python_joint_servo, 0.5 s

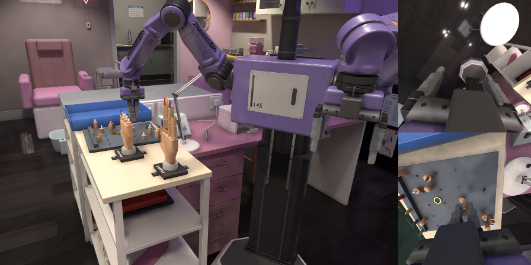R joints 146 15 -75 117 56 -55 32, 187 -609 95, 1 -1 -100, -86 52 -1, 16. L joints 151 36 34 96 -16 -95 60, 504 248 244, 0 0 -100, 0 -100 0, 94. Torso joints 735. Base. Camera 1115 268 475, -81 -47 -35, -51 86 2
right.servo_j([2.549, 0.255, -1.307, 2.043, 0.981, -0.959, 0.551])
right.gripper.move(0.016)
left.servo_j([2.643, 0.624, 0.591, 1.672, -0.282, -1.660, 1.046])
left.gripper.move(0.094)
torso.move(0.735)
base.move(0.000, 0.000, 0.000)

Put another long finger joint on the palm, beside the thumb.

right.servo_j([2.582, -0.118, -1.206, 2.028, 1.003, -1.284, 0.999])
right.gripper.move(0.000)
left.servo_j([2.643, 0.625, 0.591, 1.671, -0.281, -1.662, 1.045])
